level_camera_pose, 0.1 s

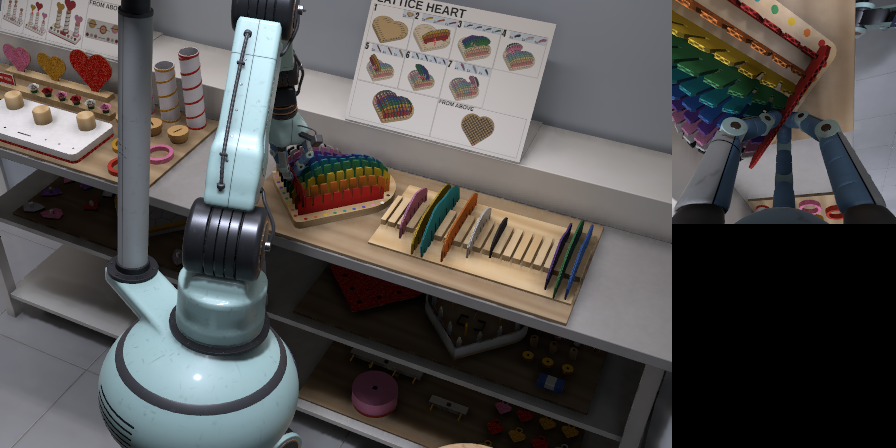R -95 1040 1523, 7 100 1, -94 7 -32, 1, tips 0 -11 147, 6 4 146, -7 4 145. Base. Camera 1906, 0 61 79, 100 0 0
R476760631507600501406507468001t500500500i500500500m500500500 B500500500

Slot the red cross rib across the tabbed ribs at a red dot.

R476762630507600501406507468000t500511494i491489493m507492495
